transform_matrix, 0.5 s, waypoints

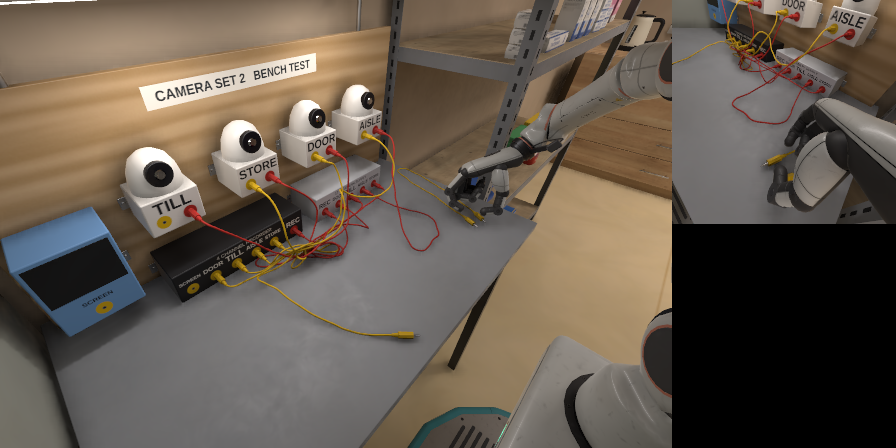R 470 -354 822, -16 35 -92, 91 42 0, 23, tips 23 36 154, 24 97 157, 9 62 105, -14 57 94, -30 56 84. Base. Camera 240 401 1344, 55 -55 -63, -71 -71 0
matrix: -0.386 0.908 -0.161 0.470 0.840 0.418 0.346 -0.354 0.382 -0.002 -0.924 0.822; gripper: 0.023; thumb: 0.023 0.036 0.154; index: 0.024 0.097 0.157; middle: 0.009 0.062 0.105; ring: -0.014 0.057 0.094; little: -0.030 0.056 0.084
base: 0.000 0.000 0.000

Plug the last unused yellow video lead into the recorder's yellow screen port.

matrix: -0.386 0.908 -0.161 0.468 0.840 0.418 0.346 -0.343 0.381 -0.002 -0.924 0.799; gripper: 0.022; thumb: 0.024 0.036 0.155; index: 0.024 0.097 0.156
